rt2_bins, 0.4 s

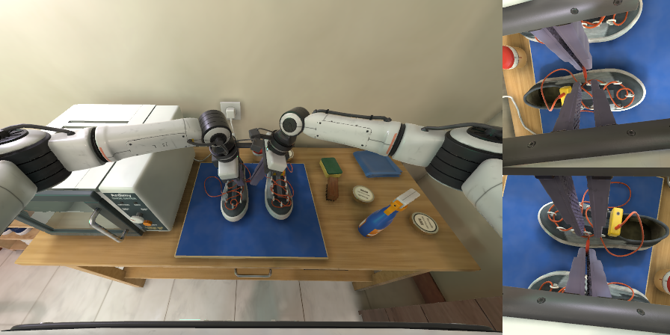R 519 -10 119, 0 38 -93, 100 3 2, 4. L 514 37 131, 21 -16 -96, -98 -7 -20, 18. Base. Head 0 49. Camera 148 1 609, 66 0 -75, 0 -100 0

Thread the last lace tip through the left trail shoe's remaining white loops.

0 128 128 130 123 128 128 255 130 120 121 124 128 128 229 128 128 128 128 128
